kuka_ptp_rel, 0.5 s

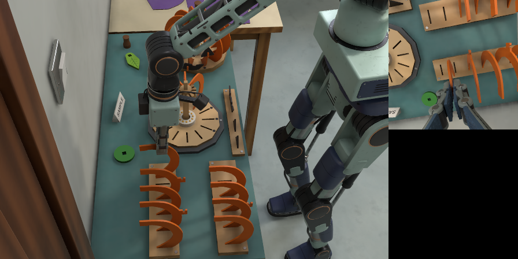R joints -42 49 -33 86 29 50 4, 576 194 967, 6 -2 -100, 5 100 -1, 3. Torso joints 441. Base. Camera 641 892 1848, -13 -63 -76, -98 19 1

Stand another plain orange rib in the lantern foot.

PTP_REL {A1 10.63, A2 -5.43, A3 8.07, A4 5.25, A5 -7.17, A6 -2.37, A7 -39.73}
GRIP(0.0)
